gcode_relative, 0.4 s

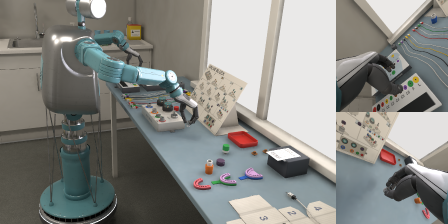R 466 -532 107, 0 0 -100, 84 -55 0, 10, tips 15 33 124, 24 57 125, 6 59 125. L 450 310 165, 0 0 -100, -100 0 0, 54, tips 15 -12 124, 24 -81 125, 6 -81 125. Base. Camera -185 -1861 716, 36 86 -36, 93 -37 3

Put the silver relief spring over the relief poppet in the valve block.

T1 G91 G1 X5.1 Y92.7 Z19.3 A0.0 B0.0 C0.0 S0.0
T2 G91 G1 X0.0 Y0.0 Z0.0 A0.0 B0.0 C0.0 S53.9
